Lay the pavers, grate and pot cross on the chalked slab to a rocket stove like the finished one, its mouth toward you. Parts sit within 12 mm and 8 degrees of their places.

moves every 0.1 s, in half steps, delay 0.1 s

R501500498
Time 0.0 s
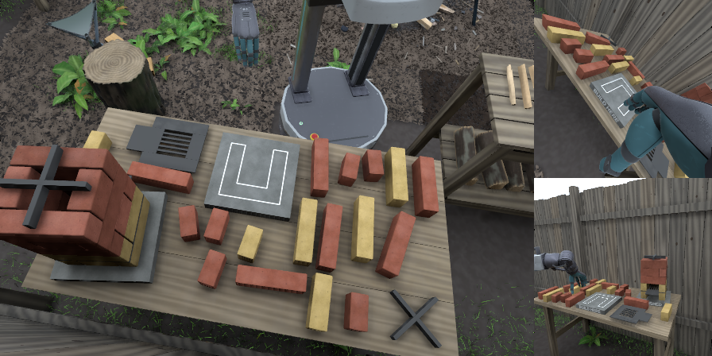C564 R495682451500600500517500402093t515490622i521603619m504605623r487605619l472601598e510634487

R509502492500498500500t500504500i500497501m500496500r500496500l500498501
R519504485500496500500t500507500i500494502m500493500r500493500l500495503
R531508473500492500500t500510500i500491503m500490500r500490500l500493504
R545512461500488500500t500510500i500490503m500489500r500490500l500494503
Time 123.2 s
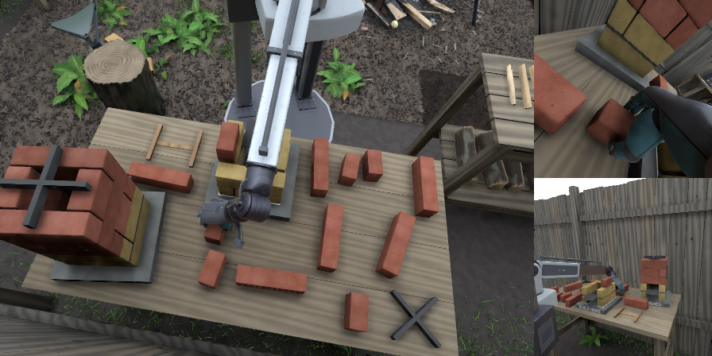C564 R472735322500600500403500524049t515516622i521579623m504580623r487579619l472583606e505680342

Rt501518496i500489499m501494499r500497500l500493502
Rt502526493i500485499m500492499
Rr501496500
Rt502526492i499485498m500491498l501499500
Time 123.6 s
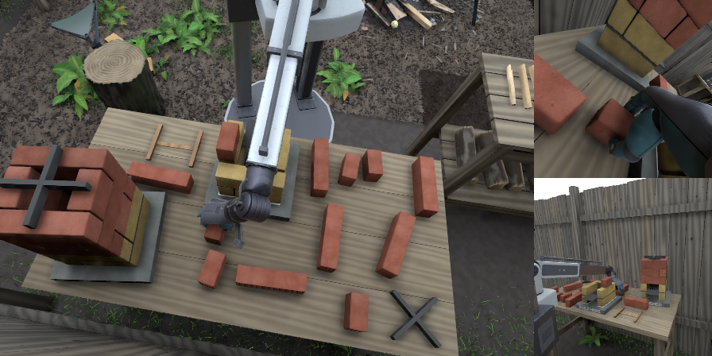C564 R472735322500600500403500524045t516518622i521578623m504578623r487578619l472578607e505680342

R500498500r500496500l501498500
R500488500t500526492
R500472500m500492498l500499500
R502448501i500485498r501496499l500497500
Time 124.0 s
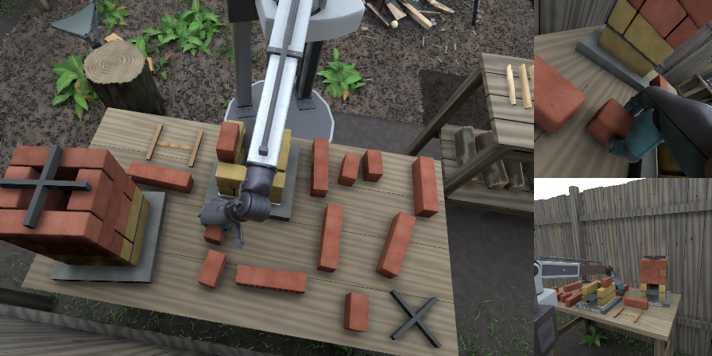C564 R472734322500600500403500524045t516518622i521577623m504577623r487577620l473577607e505679343

R501426502
R503408503
R507398506r500497500l500499500
R511394512
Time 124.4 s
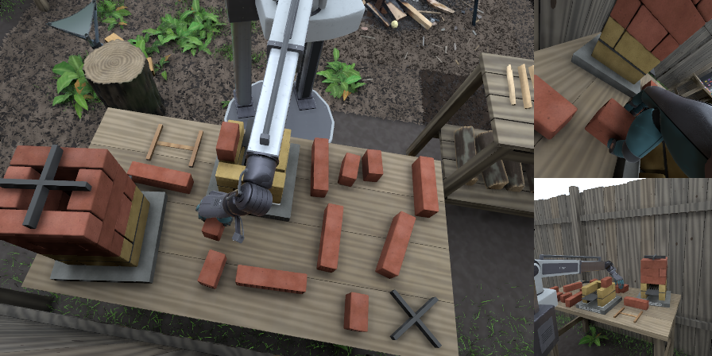C564 R472720322500600500403500524045t516517622i521577623m503577623r488576619l473575607e505666343

R516396517
R524400524500498500500
R533404530
R544416542500498500500t499526492
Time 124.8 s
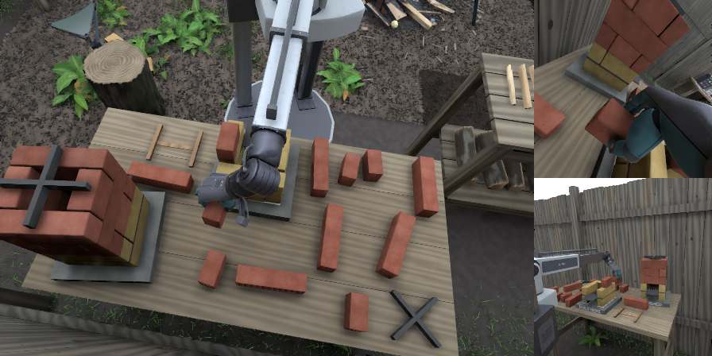C564 R476698326500600500403500524045t516517622i521577623m503577623r487576620l473576607e508647348

R554432551500496500500
R564454560
R568474567500496500500
R573490571
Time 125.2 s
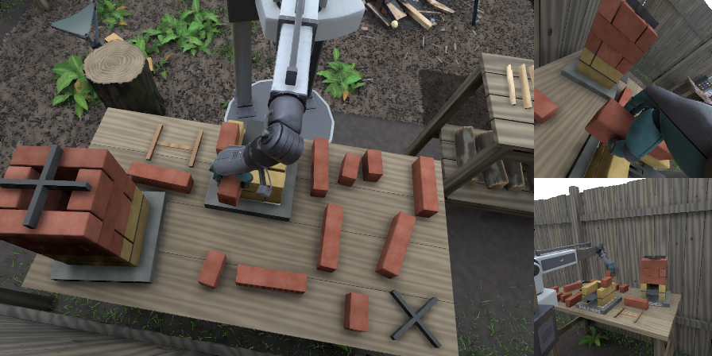C564 R487683337500600500402500522045t516517622i521577623m503577623r487576620l472576607e519635360

R573502571502496499500
R575508572502496499500t498526492m501493499
R574510569501496498500
R565508563
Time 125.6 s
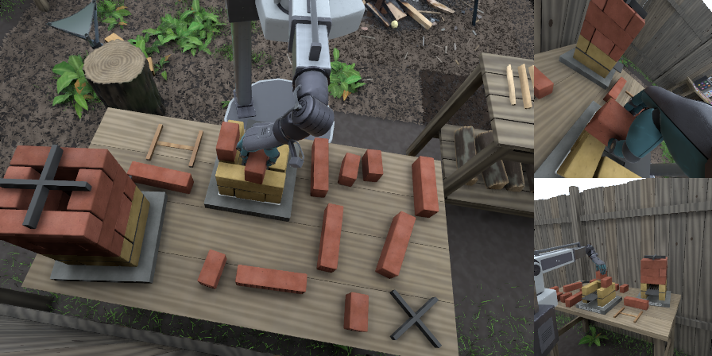C564 R504683353500600499402500518045t516517622i521577623m504577623r487576620l472576607e533635377

R557506554502498501500
R543504539502498501500
R530504527501498498500
R513500512
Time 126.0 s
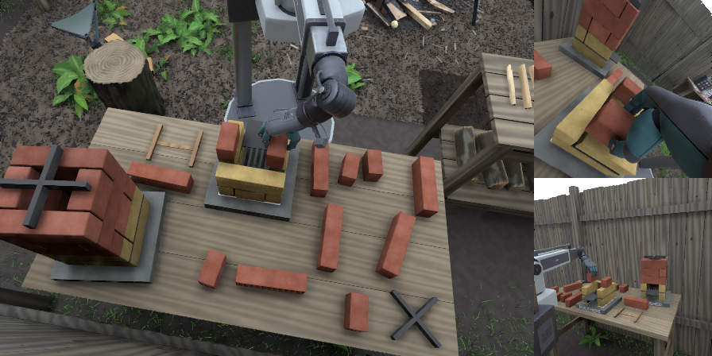C564 R516685365499600499401499516045t515517622i521577623m504577623r487577620l472576607e543637389

hold
hold
hold
R501508498
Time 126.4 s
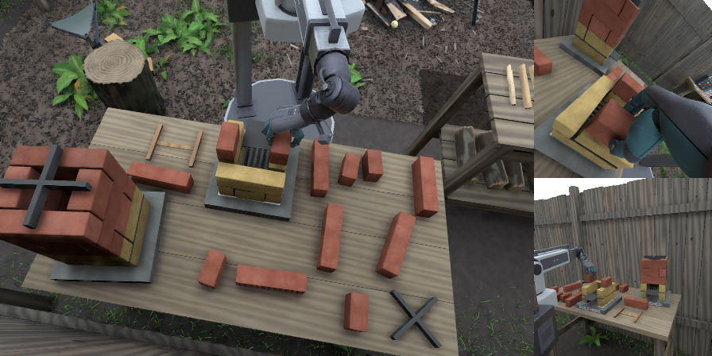C564 R518686367500600499401500516045t515517622i521577623m504577623r487577620l472576607e544637391

R501518498502502499500
R499520496
R499518496502502499500
R499512498
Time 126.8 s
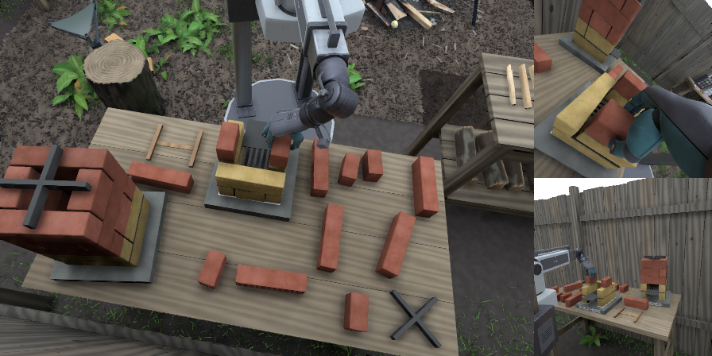C564 R518689366501600501401501517045t515517622i521577623m504577623r487577620l472576607e544640390

R499506498
hold
hold
R500496500
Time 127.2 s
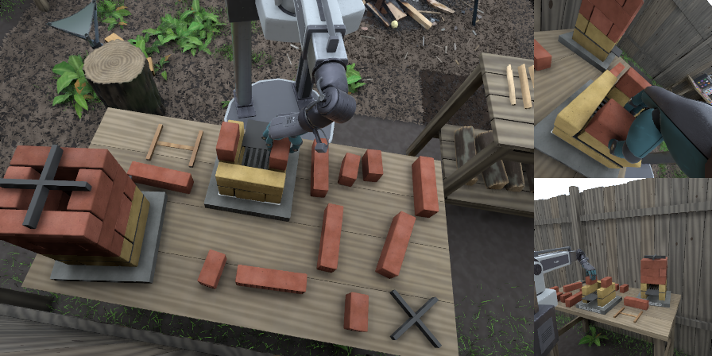C564 R518692366501600501402501517045t515517622i521577623m504577623r487577620l472576607e544642389

hold
Rt496502499i500506500m500508500r500508500l500507499
Rt495493500i500511500m500511501r501511500l502507498
Ri499511499m501511501r502511500l503506498
R498502499t499493500i499511499m500511500r500511499l503504498
Rt499494499i500506499m500509499r499508499l499509498
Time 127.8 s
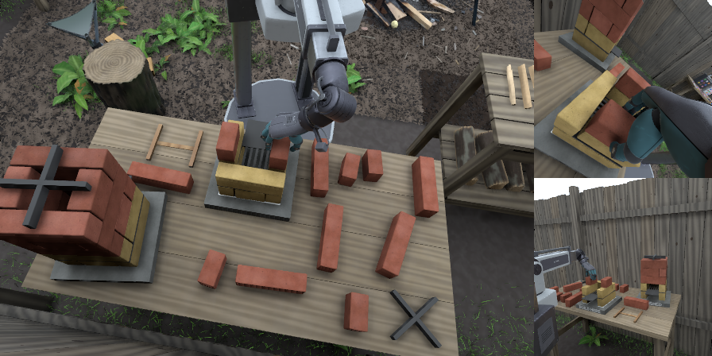C564 R518691366501600501402501517059t511513622i521586623m504587624r488586620l474583605e544641389

R501502498t498493499i501502500r499506500
Rt498492500i501503500
Rt498494500i501501500l498505498
Ri500503499
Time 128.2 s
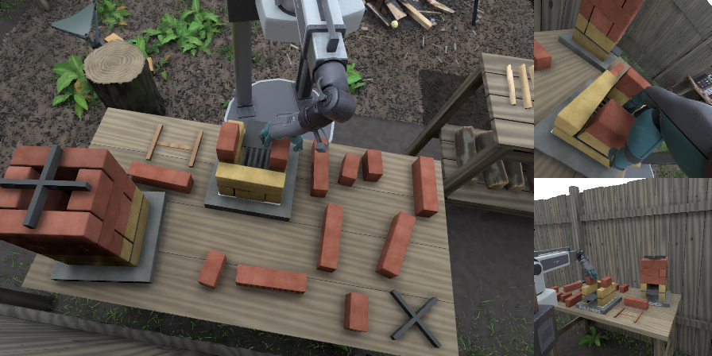C564 R518692366501600501402501517074t509505621i521592622m504595623r487595619l474591603e544642389

hold
hold
Ri500498501
Ri500496501
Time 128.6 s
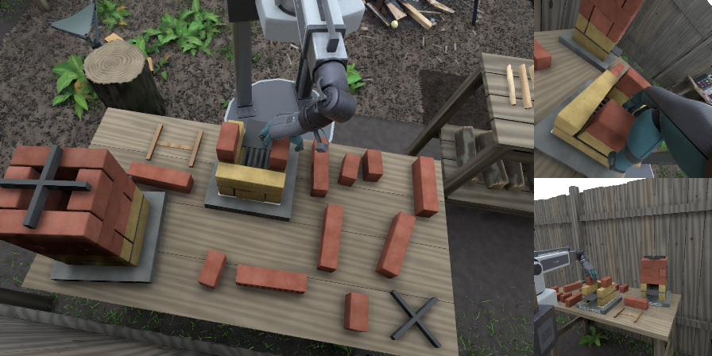C564 R518692366501600501402501517079t508501621i521595621m504596623r487595620l472595602e544642389

Rt507501501i500495501m500498500r500499500l500499501
R499490498t507504501m500495500r500496500l500496502
R498476499m500495500
R500460500t502501500i500498500m500499500r500496500l500497501
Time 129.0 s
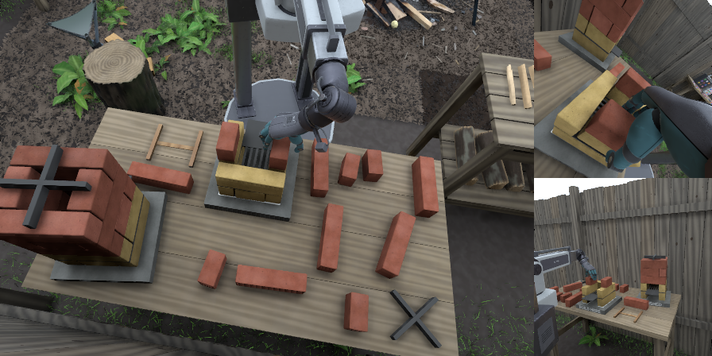C564 R518691366501600501402501517075t513502622i521590622m504594623r488594620l472594602e544641389

R501450498t501508500i500494501m500499500
R501456498t501500500i500501500m500499500
R500468500t501500500i500502500m500498500l500499500
R499482498t500497500l500499501
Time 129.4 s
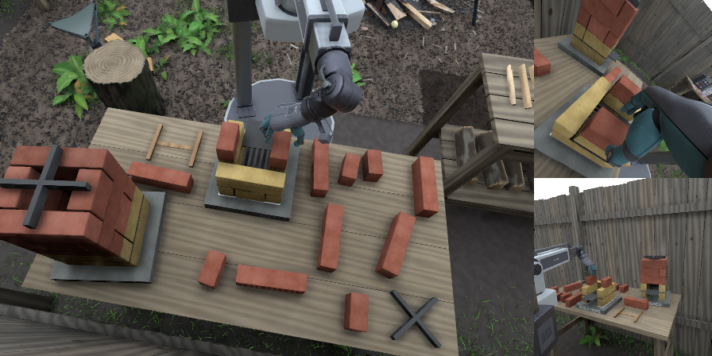C564 R518681366501600501402501517066t515508622i521586623m504591623r488590620l472591603e544633389

Rl500498501
hold
Rl500501500
hold
